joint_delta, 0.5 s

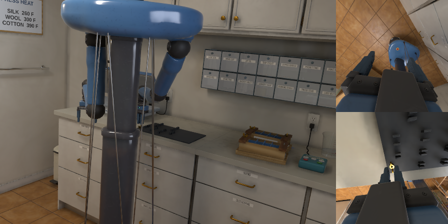R joints -30 35 55 0 -90 51, 563 62 52, 0 0 -100, -37 -93 0, 16. L joints 30 -14 127 0 -113 -15, 300 343 92, 0 0 -100, 26 -97 0, 94. Torso joints 824. Base. Camera -1497 -399 591, 97 13 -21, 15 -99 9

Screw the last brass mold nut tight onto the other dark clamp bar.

R501504477500521495500 B500500500
